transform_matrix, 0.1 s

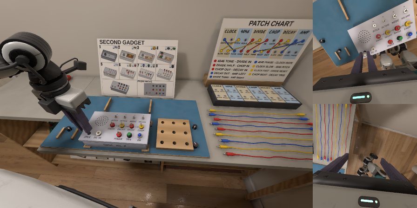R 300 -386 254, 0 0 -100, -94 -33 0, 128. L 301 335 107, 0 0 -100, -2 -100 0, 16. Base. Camera 148 24 457, 68 21 -70, 30 -95 0
right matrix: 0.327 -0.945 -0.001 0.300 -0.945 -0.327 0.001 -0.386 -0.001 0.000 -1.000 0.254; gripper: 0.128
left matrix: 1.000 -0.023 -0.001 0.301 -0.023 -1.000 -0.003 0.335 -0.001 0.003 -1.000 0.107; gripper: 0.016
base: 0.000 0.000 0.000

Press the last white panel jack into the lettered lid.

left matrix: 1.000 -0.023 0.000 0.301 -0.023 -1.000 -0.002 0.335 0.000 0.002 -1.000 0.105; gripper: 0.000
